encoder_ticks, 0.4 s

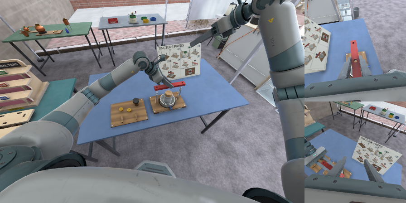R joints 75 33 -40 97 -105 87 4, 740 -136 425, 47 53 -70, 74 -67 0, 71. L joints 55 25 -51 109 -115 76 -1, 631 -28 204, 26 -62 -74, -92 -39 1, 30. Torso joints 725. Base. Camera 131 10 662, 60 10 -80, 16 -99 0
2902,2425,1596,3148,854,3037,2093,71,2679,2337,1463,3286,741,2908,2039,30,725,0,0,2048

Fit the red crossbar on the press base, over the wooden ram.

2901,2426,1596,3148,855,3037,2093,71,2661,2333,1456,3273,721,2885,2026,24,725,0,0,2048
